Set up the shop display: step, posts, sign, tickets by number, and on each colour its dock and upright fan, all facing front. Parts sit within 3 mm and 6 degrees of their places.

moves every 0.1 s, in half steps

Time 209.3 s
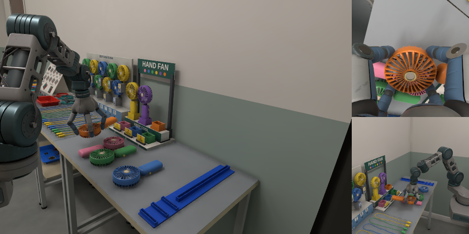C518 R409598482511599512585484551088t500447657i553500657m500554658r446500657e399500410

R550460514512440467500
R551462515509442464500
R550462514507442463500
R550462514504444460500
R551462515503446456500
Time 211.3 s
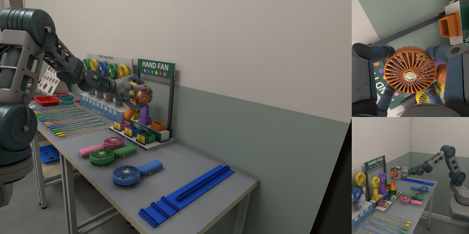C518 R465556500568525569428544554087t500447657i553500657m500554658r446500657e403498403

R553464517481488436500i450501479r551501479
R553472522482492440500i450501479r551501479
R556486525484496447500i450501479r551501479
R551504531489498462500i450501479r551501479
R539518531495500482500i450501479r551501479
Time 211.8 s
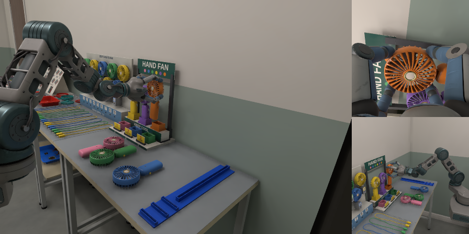C518 R479550506570501572458582540087t500447657i553500657m500554658r446500657e409505413

R523520522500500494500i450502479r551502479
Ri450502479r551502479
R503502500t500532490i450502479r551502479
Ri450502479r551502479
R500500500i450502479r551502479
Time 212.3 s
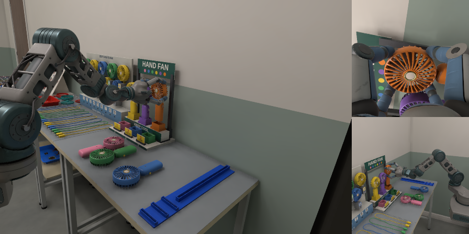C518 R482553509570499572460583540088t500447657i553500657m500554658r446500657e412508417

R501506501499500501500i450502479r551502479
R502514504496500504500i450502479r551502479
R504522507495500506500i450502479r551502479
R509526508495500506500i450502479r551502479
R509530508495500506500i450502479r551502479
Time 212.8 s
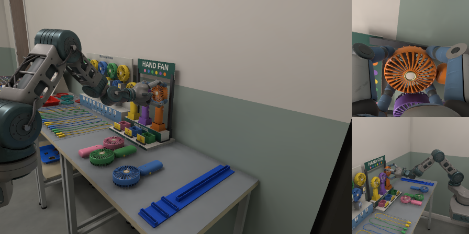C518 R484557510570504571457582537088t500447657i553500657m500554658r446500657e413508419

R509534508492500506500i450502479r551502479
R504530504i450502479r551502479
R496522496501500499500i450502479r551502479
R488514486508500494500i450502479r551502479
R485510484510500493500i450502479r551502479
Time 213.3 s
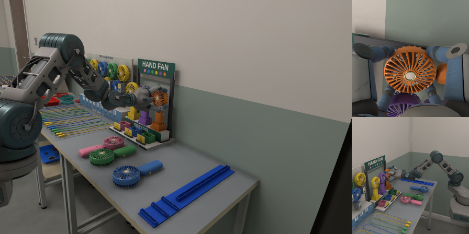C518 R483563510570505571457583536088t500447657i553500657m500554658r446500657e413511422

R488508489507500493500i450502479r551502479
R493508493i450502479m499449479r551502479
Ri450502479m499449479r551502479
Ri450502479m499449479r551502479
R500506500i450502479m499449479r551502479
Rt500517497i473501493m500472493r528501493
Rt500501500i500500501m500501500r499500500
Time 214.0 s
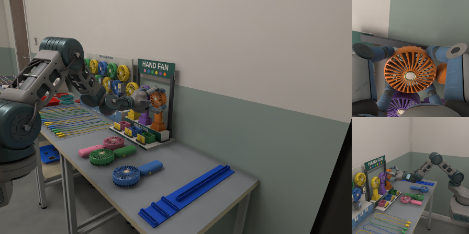C518 R482563509570500572460583539088t500447657i553500657m500554658r446500657e412514423

Rt500498500i502500500m500502500r498500500
Rt500496500i504500500m500504500r496500500
Rt500492500i509500500m500509500r492500500
Rt500492500i509500500m500508500r492500500
Ri506500500m500505500r495500500
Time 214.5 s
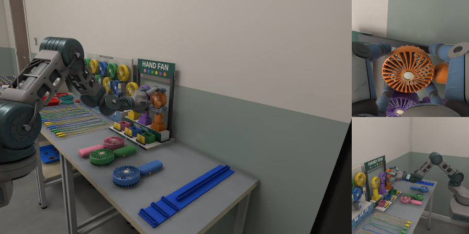C518 R482564509570501572460583539105t500438657i561500658m500562658r437500658e412514423

Rt500498501r499500500
Rt500500501
Rt500501500
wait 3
R478498480e485500484
R456498456499500501500
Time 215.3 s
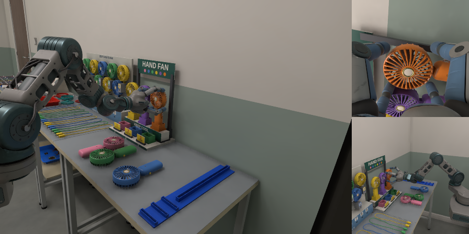C518 R479564506570501572459583539108t500436657i563500657m500563658r436500658e411513422

R439504443493500513500
R434516447484500526500
R438528458474504539500
R444538469466506551500
R444546478462504558500
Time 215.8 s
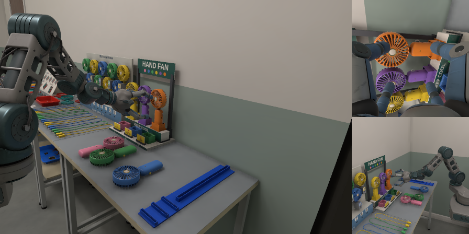C518 R463571494566536566435572525108t500436657i563500657m500563658r436500658e403500407

R444546478460506561500
R446544479460508558500
R444544481458508557500
R446546482458510557500
R447544481457512555500
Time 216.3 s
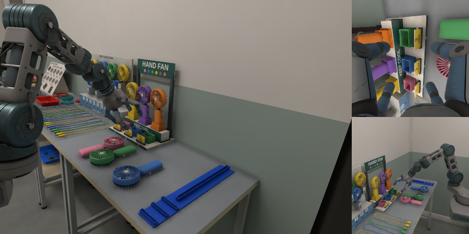C518 R448585488538584539408537511108t500436657i563500657m500563658r436500658e404495402

R448546482455514554500
R450548483455514551500
R456550483459514547500e534536570
R463554484463512539500e535542565
R477554489477508525500
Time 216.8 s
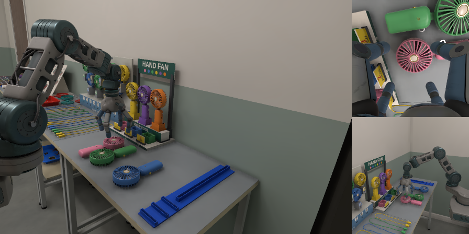C518 R435599483503600503401502516108t500436657i563500657m500563658r436500658e411502418

R490550496489504512500
R497530497
hold
hold
R500500500
R500504500
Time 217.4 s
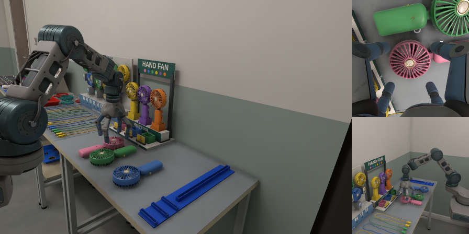C518 R434604482500600500401500517108t500436657i563500657m500563658r436500658e413505422

R500518500
R503532500500502500500
R504536498
R501532499500502500500
R501526499
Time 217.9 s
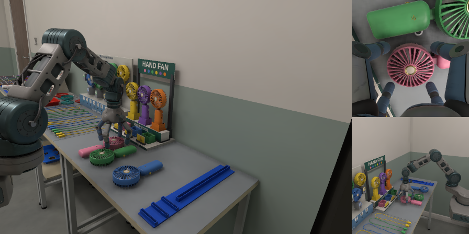C518 R435611482500600500402500518108t500436657i563500657m500563658r436500658e414508424

R500522500
R500514500
hold
hold
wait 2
Rt500505500i495500500m500495500r505500500
